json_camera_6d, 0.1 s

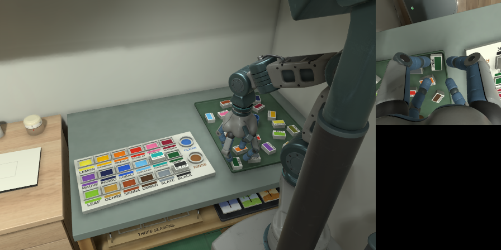R 156 84 1036, 0 78 62, -78 -39 49, 54, tips 0 -36 157, 36 0 158, 0 36 157, -36 0 157. Base. Camera 774, 0 -79 -62
{"arm": {"position": [0.156, 0.084, 1.036], "rotation": [-0.624, 0.482, -0.615, -0.781, -0.389, 0.488], "gripper": 0.054, "thumb": [0.000, -0.036, 0.157], "index": [0.036, 0.000, 0.158], "middle": [0.000, 0.036, 0.157], "ring": [-0.036, 0.000, 0.157]}, "base": [0.000, 0.000, 0.000]}

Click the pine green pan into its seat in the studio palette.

{"arm": {"position": [0.161, 0.087, 1.037], "rotation": [-0.596, 0.498, -0.629, -0.803, -0.364, 0.473], "gripper": 0.054, "thumb": [0.000, -0.036, 0.158], "index": [0.036, 0.000, 0.158], "middle": [0.000, 0.036, 0.158], "ring": [-0.036, 0.000, 0.158]}, "base": [0.000, 0.000, 0.000]}
